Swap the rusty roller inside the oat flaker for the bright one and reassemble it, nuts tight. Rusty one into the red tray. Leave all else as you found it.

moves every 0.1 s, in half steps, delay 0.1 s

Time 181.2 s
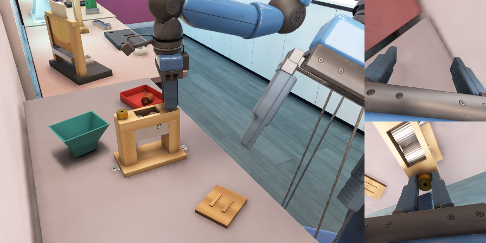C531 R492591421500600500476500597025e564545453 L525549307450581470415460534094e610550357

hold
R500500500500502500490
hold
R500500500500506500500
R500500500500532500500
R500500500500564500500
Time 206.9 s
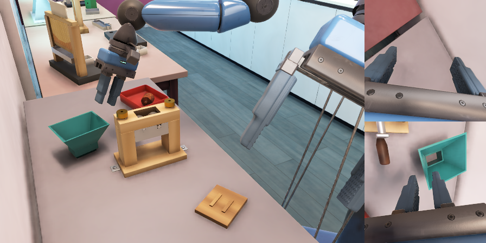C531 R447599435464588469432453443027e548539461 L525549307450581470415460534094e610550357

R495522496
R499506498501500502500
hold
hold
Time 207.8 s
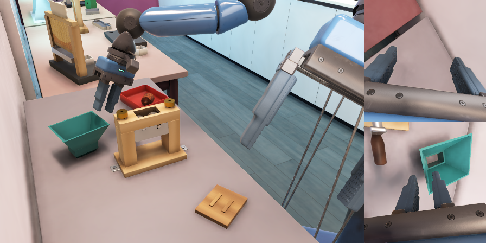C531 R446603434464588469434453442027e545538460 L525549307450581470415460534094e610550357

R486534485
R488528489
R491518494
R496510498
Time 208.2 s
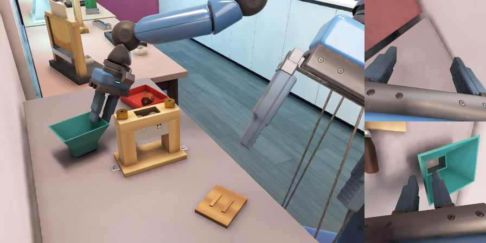C531 R443610431464588469433453442027e540535459 L525549306450581470415460534094e610550357

hold
hold
R500500500500500500474
hold
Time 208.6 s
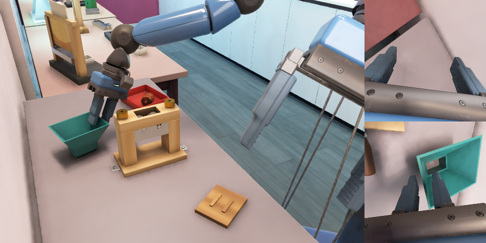C531 R443611431464588469434453442027e539534459 L525549307450581470415460534094e610550357

hold
hold
hold
hold
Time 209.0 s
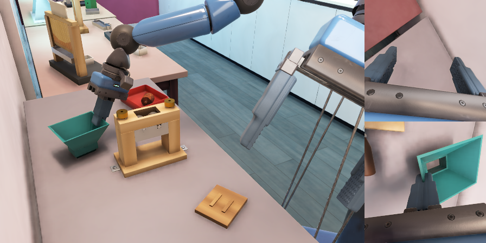C531 R443611431464588469433453442003e539534459 L525549307450581470415460534094e610550357

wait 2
R500484500
R503466501
R508444497500502500500
R517426496500504500500
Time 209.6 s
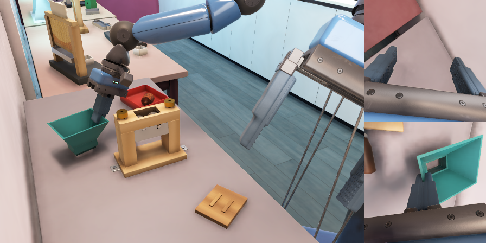C531 R443606431464588469433453442003e542536459 L525549307450581470415460534094e610550357

R533416493500506500500
R547414489500510500500
R554414487500510500500
R556414488500510500500
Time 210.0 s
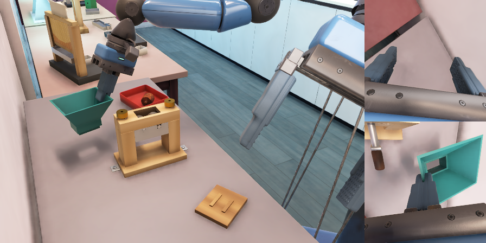C531 R451588429462588472430453446003e553542459 L525549307450581470415460534094e610550357

R558418487499512498500
R560424486499512498500
R566440484500510500500
R575458483500510500500
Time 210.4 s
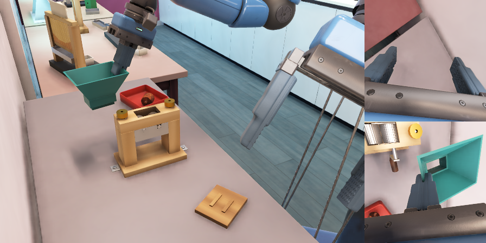C531 R464571426460588475425453453003e562545458 L525549307450581470415460534094e610550357

R584480480498512501500
R589498479498510501500
R581512482500508500500
R564520485500508500500
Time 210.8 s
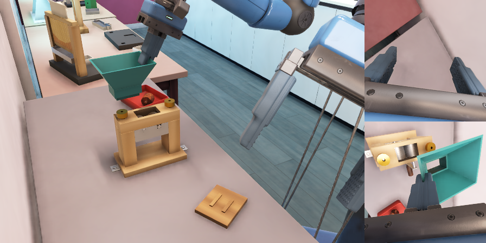C531 R482567422458588478422452459003e577549460 L525549306450581470415460534094e610550357

R537528491
R516532495
R504528500
R500518500
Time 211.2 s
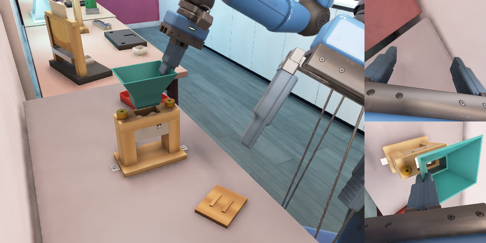C531 R490574420457588480421453461003e584550462 L525549307450581470415460534094e610550357

hold
hold
hold
hold
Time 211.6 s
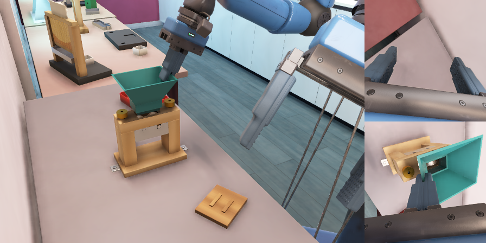C531 R489575420457588479421453461003e584550462 L525549307450581470415460534094e610550357

R500502500
R500506500
R500510500
R500510500
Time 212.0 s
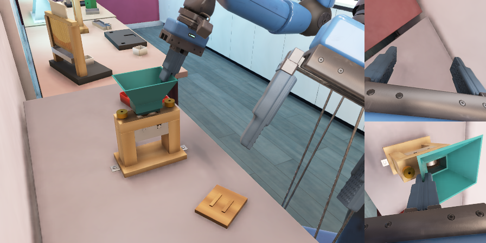C531 R489576420457588479421453461003e584550463 L525549307450581470415460534094e610550357

R503508501
R503506501
hold
hold
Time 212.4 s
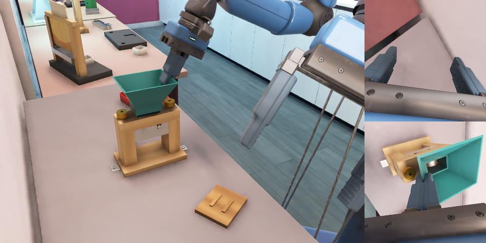C531 R490577420456587479422451461003e585550463 L525549307450581470415460534094e610550357

R501498502
R501494502
R500494500501500497500
R500498500
